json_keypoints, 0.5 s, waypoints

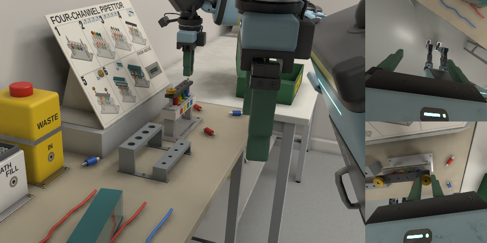R 429 -568 160, -1 -1 -100, -14 -99 1, 24. L 291 222 325, 0 0 -100, 0 -100 0, 110. Base. Camera 330 660 502, 8 -92 -38, -99 -10 4
{"right": {"points": [429.8, -567.6, 280.1, 432.0, -546.4, 159.9, 425.7, -590.3, 160.2]}, "left": {"points": [291.0, 221.9, 445.3, 291.2, 156.8, 325.3, 291.0, 286.8, 325.2]}, "base": [0.0, 0.0, 0.000]}

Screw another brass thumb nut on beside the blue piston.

{"right": {"points": [427.8, -568.3, 270.1, 428.5, -559.1, 150.0, 425.7, -579.0, 150.1]}, "left": {"points": [290.9, 222.1, 445.2, 291.1, 156.9, 325.3, 290.9, 286.9, 325.2]}, "base": [0.0, -0.1, 0.000]}
